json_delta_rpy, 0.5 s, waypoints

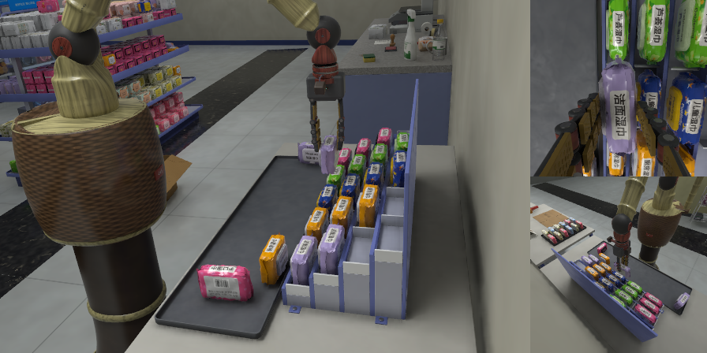R 694 3 238, 0 0 -100, 100 -7 0, 44. Base. Camera 779 -1194 678, -20 89 -40, 98 17 -10

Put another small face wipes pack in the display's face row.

{"arm": {"position": {"x": 47.2, "y": -192.2, "z": 56.1}, "rotation": {"roll": 0.1, "pitch": 0.1, "yaw": -2.1}, "grip": 0.31}, "base": {"forward": -0.1, "left": 0.0, "turn_left": 0.0}}
